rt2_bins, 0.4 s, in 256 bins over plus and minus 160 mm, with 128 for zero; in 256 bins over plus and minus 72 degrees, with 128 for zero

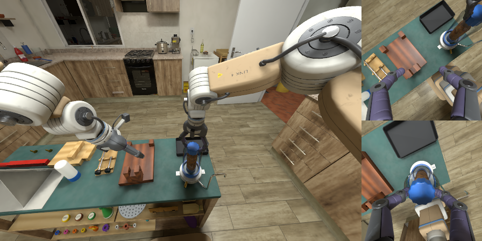R 431 -93 225, 0 0 -100, -46 -89 0, 45, tips 0 -31 145, 0 30 146. L 397 148 278, 32 -22 -92, -57 -82 0, 74, tips 0 46 146, 0 -45 147. Base. Camera 107 -7 650, 77 -7 -64, -9 -100 0

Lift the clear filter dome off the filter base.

0 128 128 131 128 127 211 194 128 128 128 128 128 128 128 128 128 128 128 128 106 128 128 128 128 128 128 128 128 128
